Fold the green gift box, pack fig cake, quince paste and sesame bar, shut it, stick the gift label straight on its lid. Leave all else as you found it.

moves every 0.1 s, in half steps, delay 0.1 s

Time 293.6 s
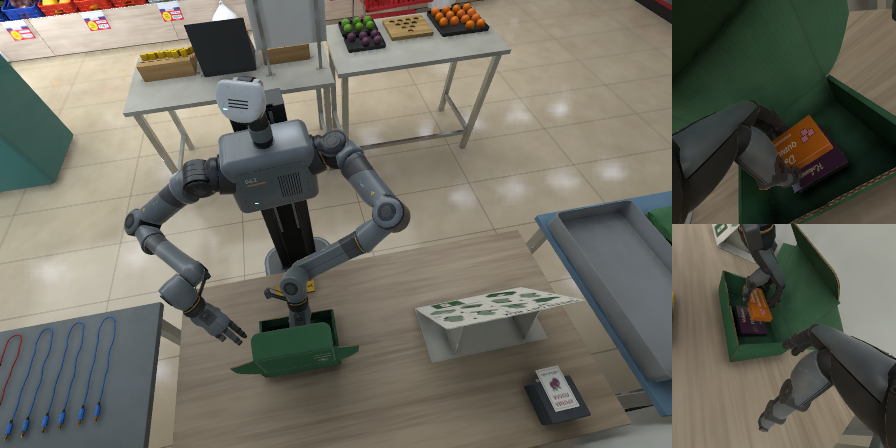C557 R403762324500600500581500441096t516487622i529606624m506607625r487540567e325728403 L458779320500600501484499599053t517488624i527419625m506418624r486457557e532692382

L503558497
L504534501
L503520503
L501512501t500481497m500509499
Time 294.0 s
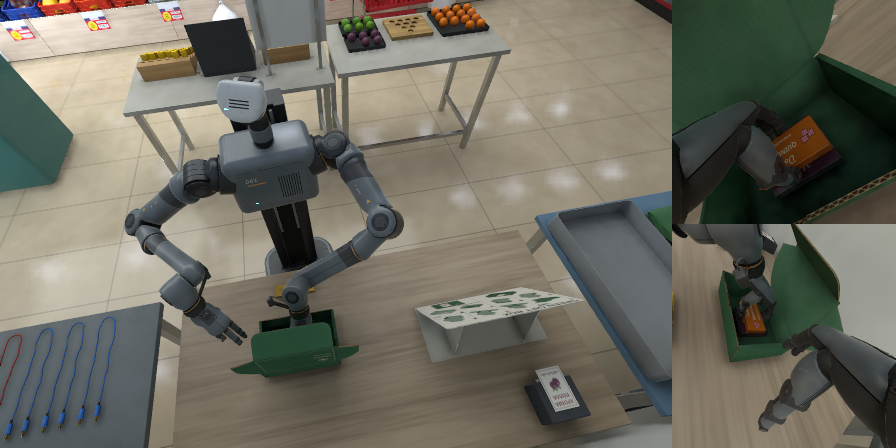C557 R403762324500600500581500441096t516487622i529606624m506607625r487540567e325728403 L458790319500600500484500599053t517488624i527419625m506419624r486457557e528701381

L501512501
hold
L501512501
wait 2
Lt501486499i500507500m500506500
L501508501t500496500i500502500m500502500
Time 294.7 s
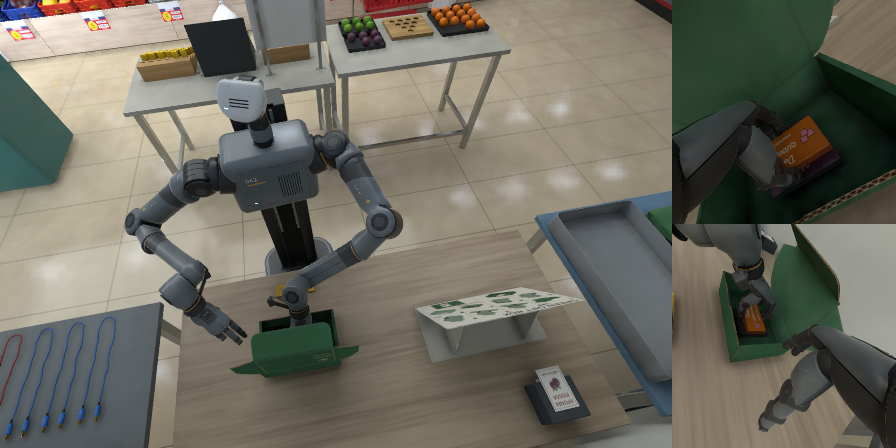C557 R403762324500600500581500441096t516487622i529606624m506607625r487540567e325728403 L458790319500600499484501599053t516488623i527419625m506419625r486457557e528702381

Lt500501500i500499500m500499500
Lt500501500i500499500
Lt500501500i500498500m500498500
Lt500502500i500497500m500497500
Lt500506500i501493500m500493500r500501502
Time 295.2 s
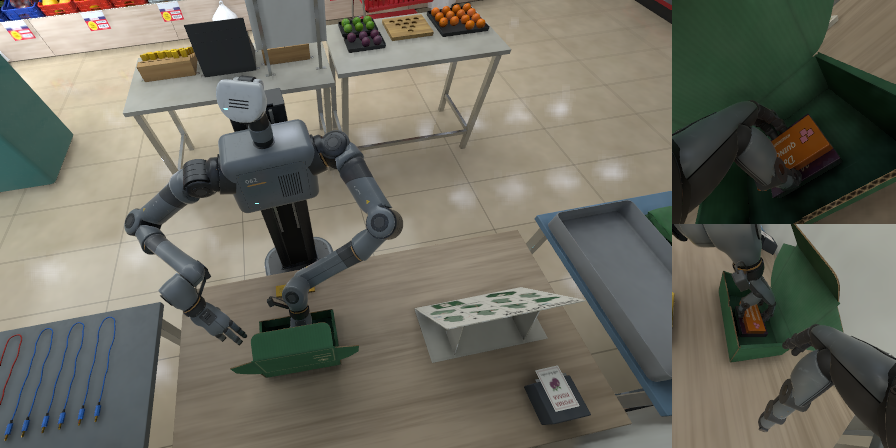C557 R403762324500600500581500441096t516487622i529606624m506607625r487540567e325728403 L458791319500600499484501599056t516491623i527418625m506418624r486457557e528702381

Lt501507500i501490500m500490500r500501505
Lt501505500i501490500m500490500r500501505
Lt500502500i501493499m500492500r500501505
L504504501i500498500m500494501r500501505
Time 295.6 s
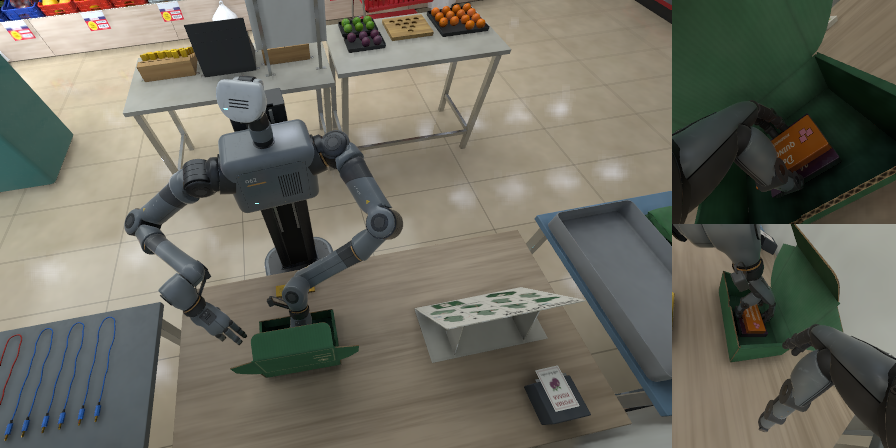C557 R403762324500600500581500441096t516487622i529606624m506607625r487540567e325728403 L458791319500600499484501599071t517497623i528408625m506410624r487458561e528703381

L504494501i500502500m500495501r500501504
L504478501i500504500
L503448503m500501500e510464498
L503420508501500499500m500504500e520442502
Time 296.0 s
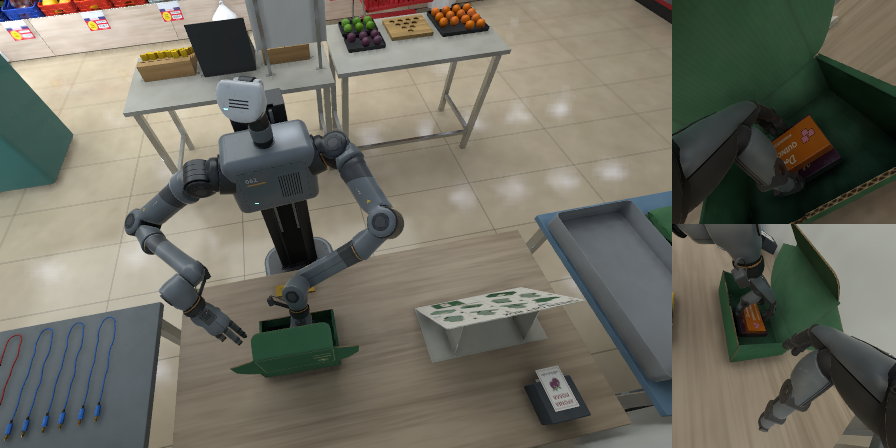C557 R403762324500600500581500441096t516487622i529606624m506607625r487540567e325728403 L458789319500600500484500599075t516498623i528408624m506404625r487459566e529701382

L503408511m500505500e520442505
L502414518i500499500m500502500e521448509
L493450554e519472509
L484486592e516494510
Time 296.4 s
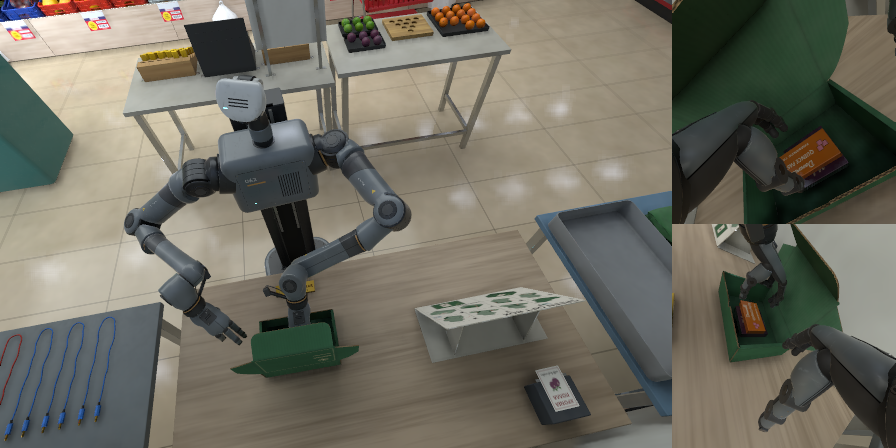C557 R403762324500600500581500441096t516487622i529606624m506607625r487540567e325728403 L459771322500600500484500599072t516498623i528409624m506409625r487459566e533690383

L479502612e512506508
L477508617e504516504
L477514617e497524500
L477520614e489528495
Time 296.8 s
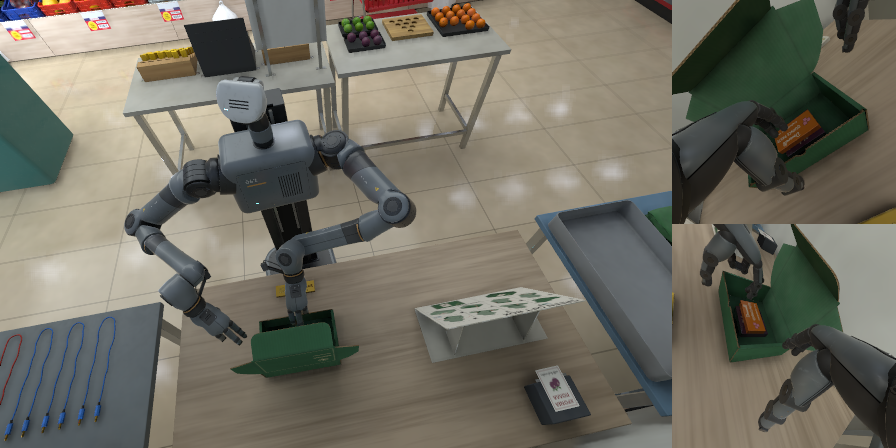C557 R403762324500600500581500441096t516487622i529606624m506607625r487540567e325728403 L455769344500600499484501599073t516498623i528409624m506408625r487459566e536690385

L479530609e480540492
L480536599501498499500e474548489
L487524563
L496508521
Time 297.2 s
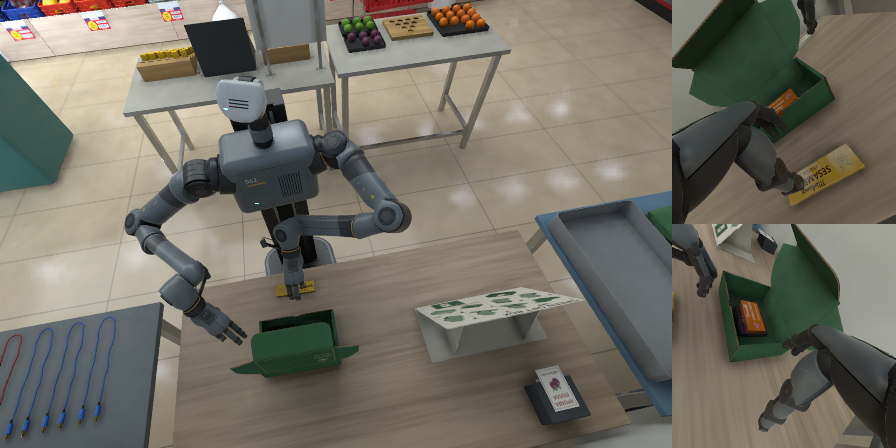C557 R403762324500600500581500441096t516487622i529606624m506607625r487540567e325728403 L450775367500600500483500599073t516498623i528409624m506408625r487459566e532698383

hold
hold
hold
L497524500500502500500
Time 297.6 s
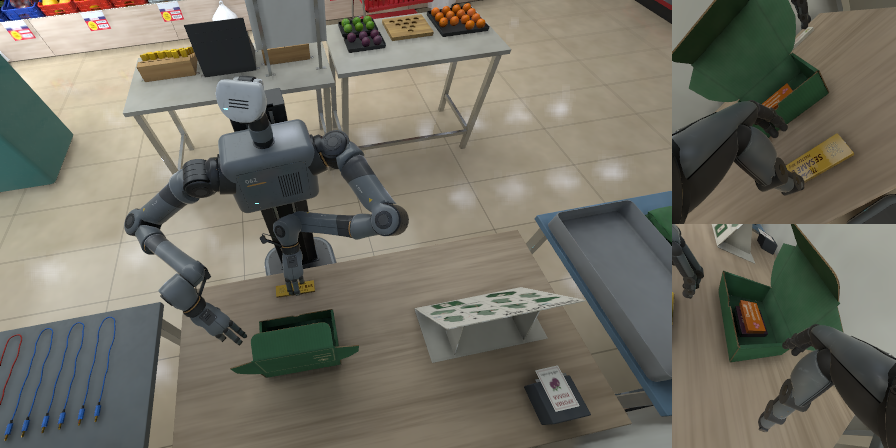C557 R403762324500600500581500441096t516487622i529606624m506607625r487540567e325728403 L450776370500600500483500599073t516498623i528409624m506408625r487459566e532700383

L496548502
L496556502
L497554500501502501500e486526500
L499554499e487520499
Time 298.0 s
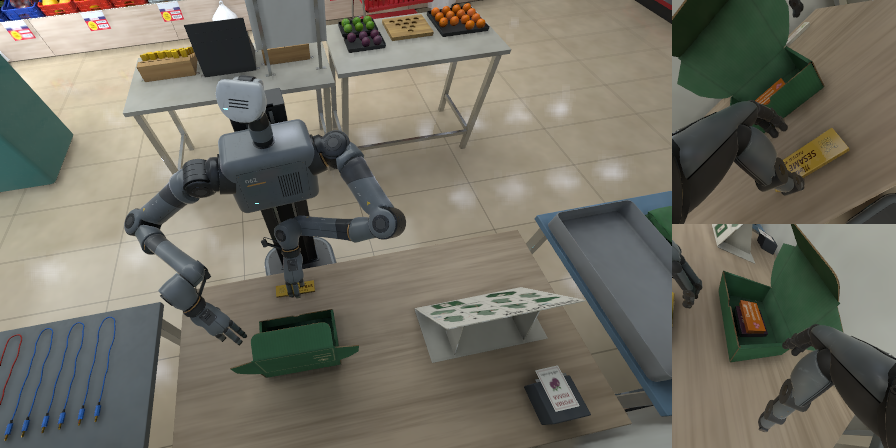C557 R403762324500600500581500441096t516487622i529606624m506607625r487540567e325728403 L449784370500600500484500599073t516498623i528409624m506408625r487459566e530705383

L499552501500502500500
L499536501
L500516500
L500506500
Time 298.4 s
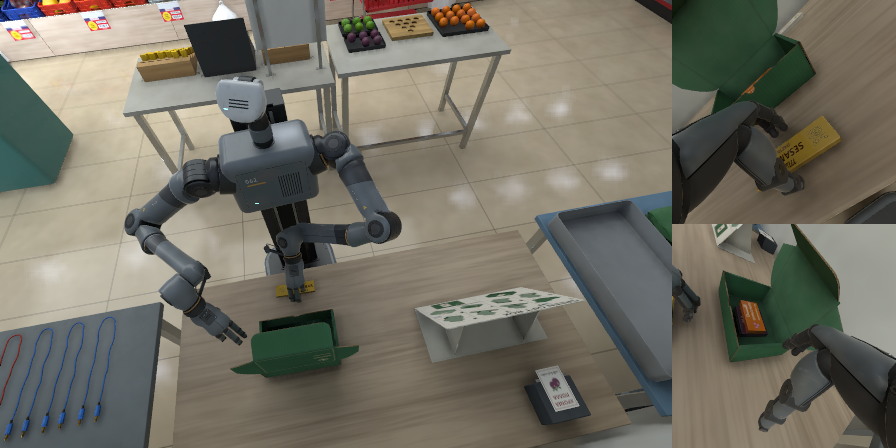C557 R403762324500600500581500441096t516487622i529606624m506607625r487540567e325728403 L448795370500600500485500599073t516498623i528409624m506408625r487459566e527710383

hold
hold
hold
L501502499
L501506499
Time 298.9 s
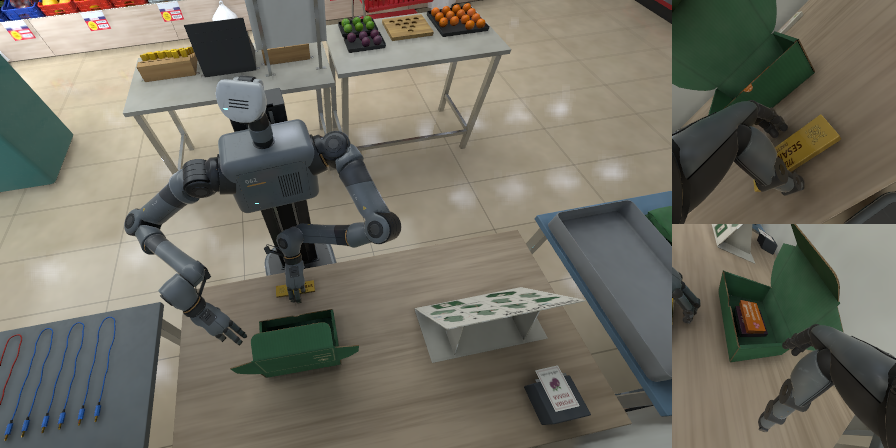C557 R403762324500600500581500441096t516487622i529606624m506607625r487540567e325728403 L448795370500600500485500599073t516498623i528409624m506408625r487459566e527710383

L501510501
L500500500
hold
L500500500
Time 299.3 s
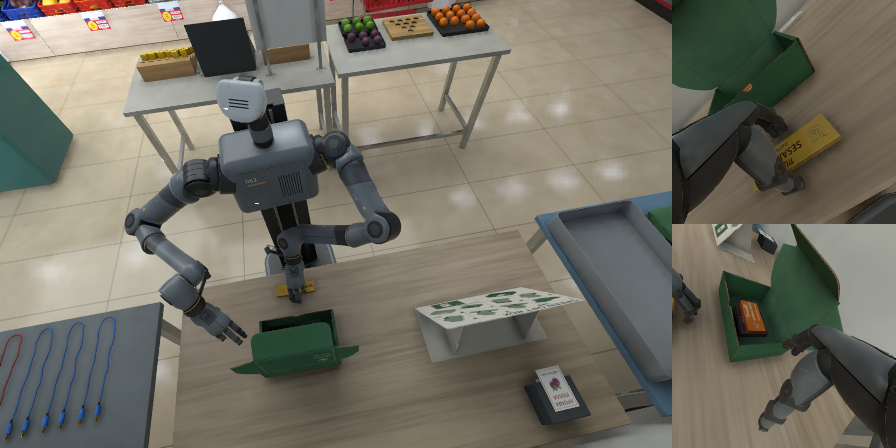C557 R403762324500600500581500441096t516487622i529606624m506607625r487540567e325728403 L449796370500600500485500599073t516498623i528409624m506408624r487459566e527711383

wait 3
Lt500498500i500502500m500501500
Lt500494500i499507500m500505500
hold
Lt500494500i499506500m500505500
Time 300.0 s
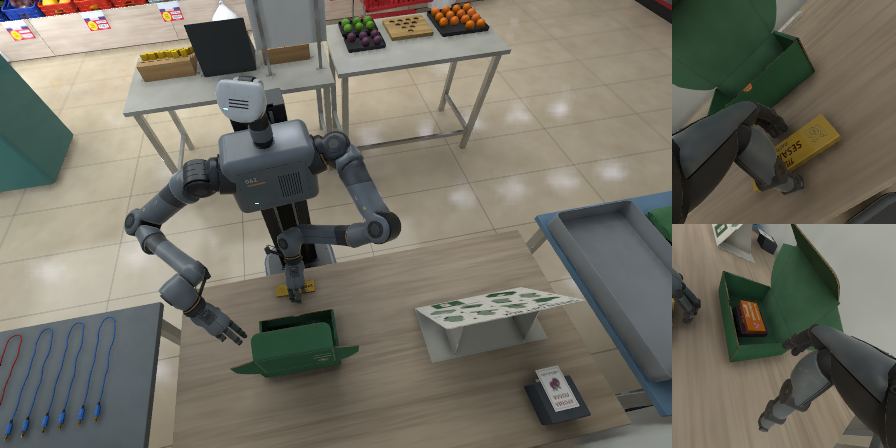C557 R403762324500600500581500441096t516487622i529606624m506607625r487540567e325728403 L449796370500600500485500599069t516495623i527412624m506409624r487459566e527711383

Lt500495500i499506500m500505500
Lt500495500i499506500m500505500
Lt500496500i499505500m500505500
Lt500496500i500505500m500505500
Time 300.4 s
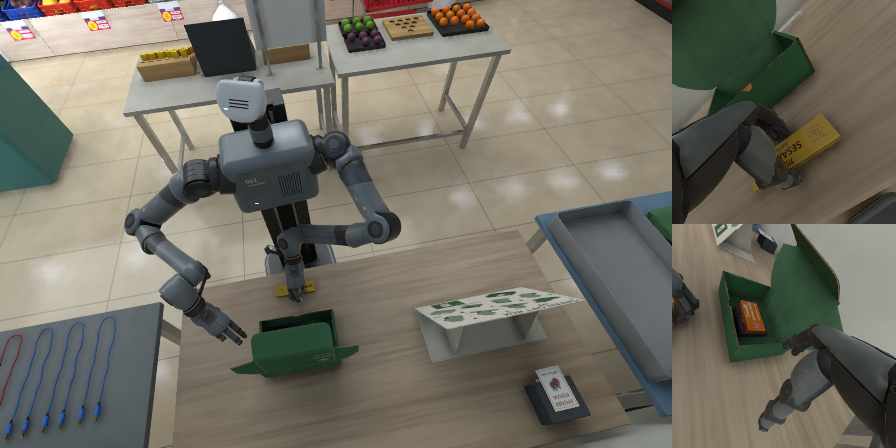C557 R403762324500600500581500441096t516487622i529606624m506607625r487540567e325728403 L449796370500600500485500599054t517489623i527420624m506416624r487459566e527711383

Lt500496500i500505500m500505500
Lt500496500i500504500m500505500
Lt500496500i500504500m500505500
Lt500501500i500499500m500505500
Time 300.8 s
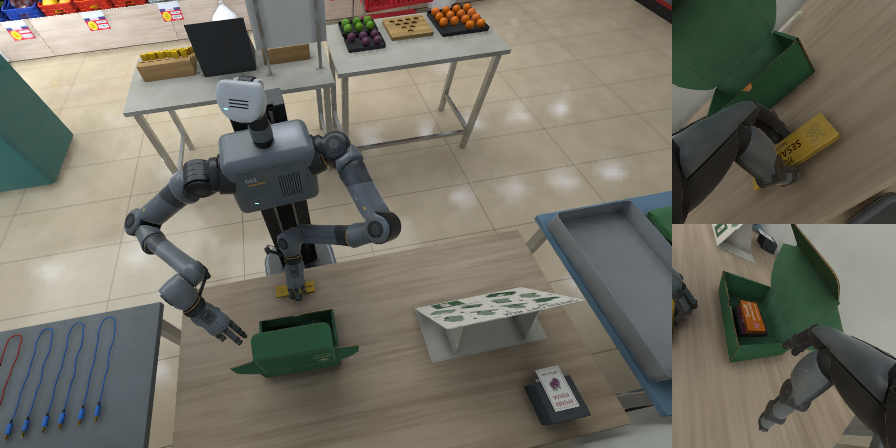C557 R403762324500600500581500441096t516487622i529606624m506607625r487540567e325728403 L449796370500600500485500599045t517485623i526425624m506422624r487459566e527711384

Lm500505500
Lt500499500i500501500m500499500
Lt501491499i500504499m500502499r500500499
Lt501483498i499507499m500505498r500500497
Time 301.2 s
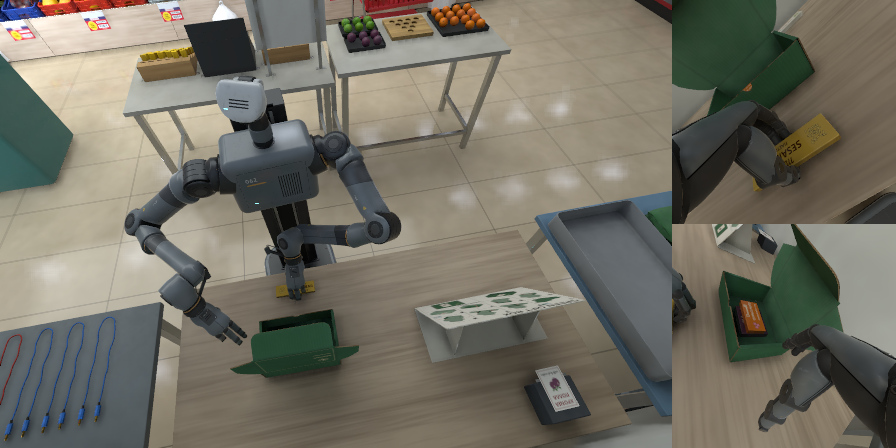C557 R403762324500600500581500441096t516487622i529606624m506607625r487540567e325728403 L449796370500600500485500599044t516486623i526425624m506426625r487459566e527711384

Lt501481497i499509499m500509498
Lr500500497
Lt502482497i499510499m500510498r500500497
Li499510498
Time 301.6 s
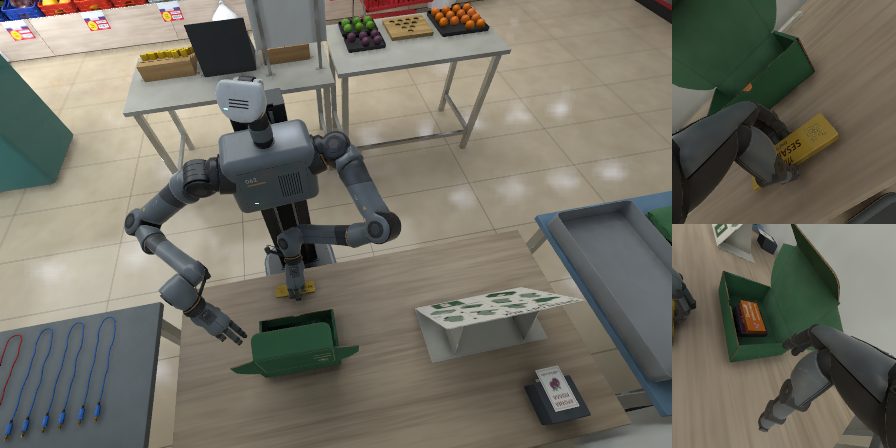C557 R403762324500600500581500441096t516487622i529606624m506607625r487540567e325728403 L449796370500600500485500599040t516483623i526426625m506426624r487459563e527711384

Lr500500497
hold
L499492501r500499497
L500482503
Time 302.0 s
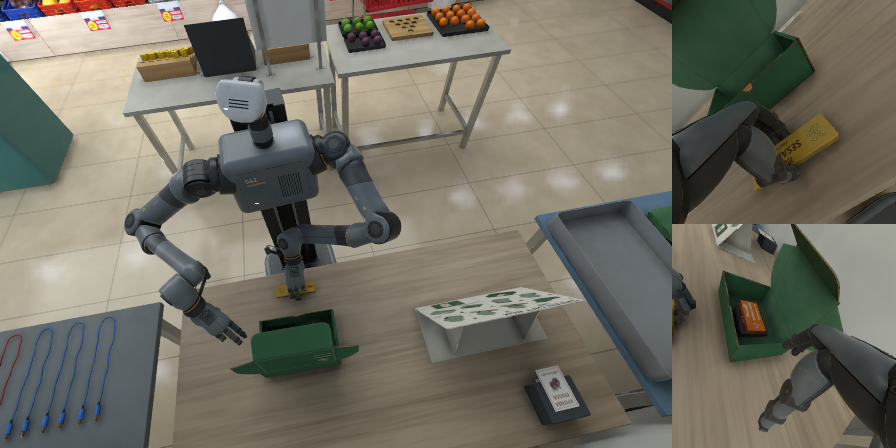C557 R403762324500600500581500441096t516487622i529606624m506607625r487540567e325728403 L449796370500600500485500599040t516483624i526427624m506427625r487459559e527711384

L500464500
L500446500r500499499
L500452500e507472496
hold
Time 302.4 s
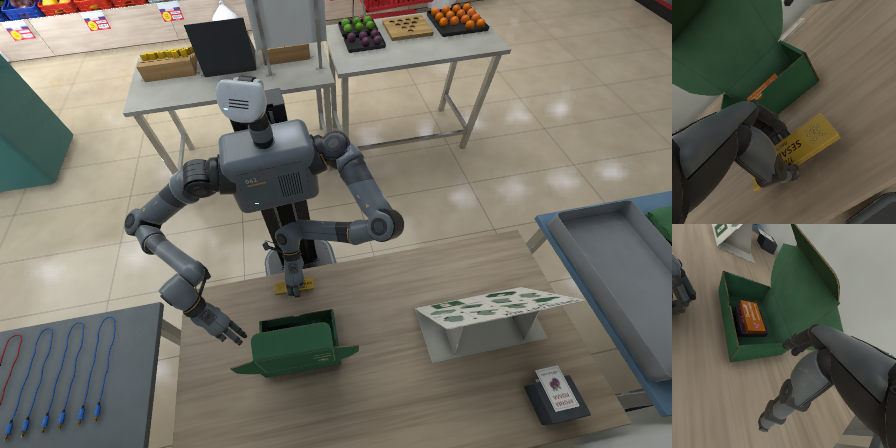C557 R403762324500600500581500441096t516487622i529606624m506607625r487540567e325728403 L449787370500600500485500599040t516483624i526427624m506427625r487458557e529708383

hold
L500500500
hold
L500490500
L500454497
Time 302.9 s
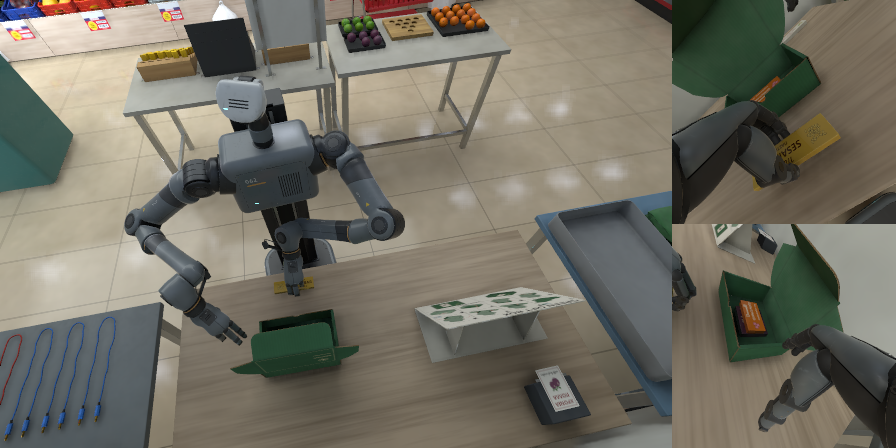C557 R403762324500600500581500441096t516487622i529606624m506607625r487540567e325728403 L449786370500600500485500599040t516483624i526427624m506427625r486458557e529705383

L501420487e517456500
L505412469e521442501
L509422447e523442505
L512444426e520454508
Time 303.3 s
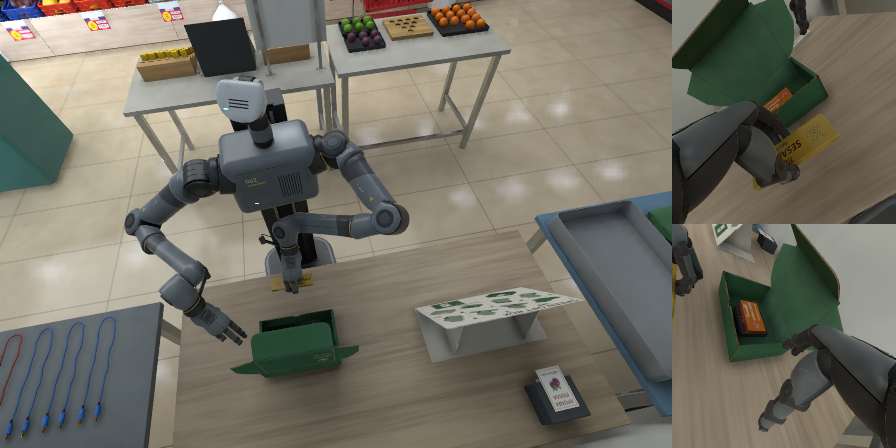C557 R403762324500600500581500441096t516487622i529606624m506607625r487540567e325728403 L449772367500600500485500599040t516483624i526427624m506427625r486458557e533697383

L515468412e513468507
L516484405499498501500e507478504
L517494401e501482499
L518500403e497492497
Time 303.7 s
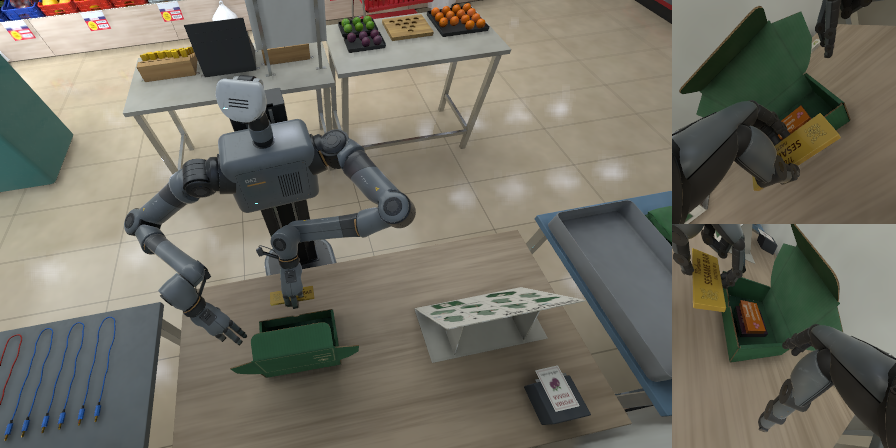C557 R403762324500600500581500441096t516487622i529606624m506607625r487540567e325728403 L452764348500600501485500599040t516483624i526427624m506427625r486458557e536689385

L518506403e493498493
L516524410e486506492
L515546420
L511568439499498501500
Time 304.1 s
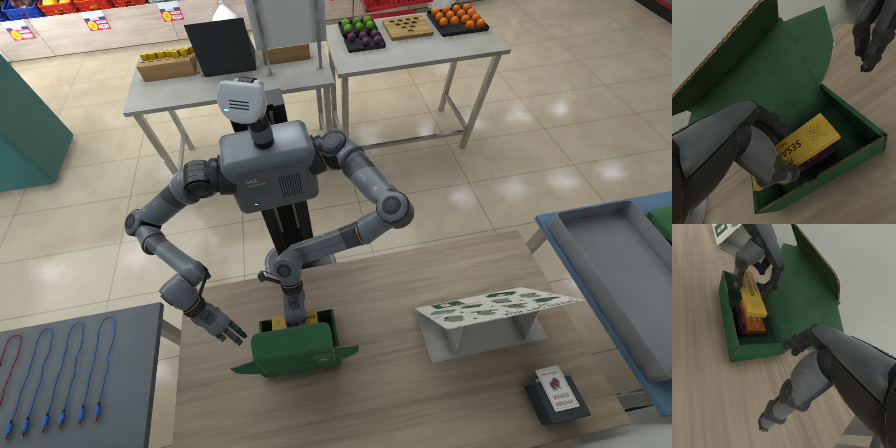C557 R403762324500600500581500441096t516487622i529606624m506607625r487540567e325729403 L456766328500600501484499599040t516483624i526427624m506427625r486458557e534689383

L506582462
L504568484e483538495
L501544499
L500526503
